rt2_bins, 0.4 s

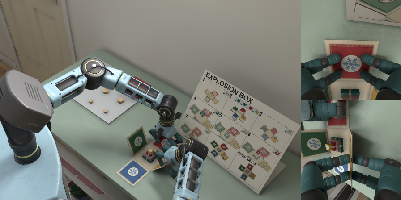R 488 56 48, -23 51 -83, 34 -75 -57, 0, tips 19 -6 108, 19 7 108, -19 7 108, -19 -6 108. L 555 178 -4, 0 0 -100, 43 -90 0, 34, tips 19 25 109, 19 -25 110, -19 -25 110, -19 25 110. Base. Camera 119 -651 1121, 30 67 -68, 92 -40 0

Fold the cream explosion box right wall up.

0 129 127 128 132 130 128 255 128 128 128 128 128 128 128 128 128 128 128 128 129 128 146 128 128 128 145 128 132 132 128 122 134 128 121 132 128 135 132 128 128 128
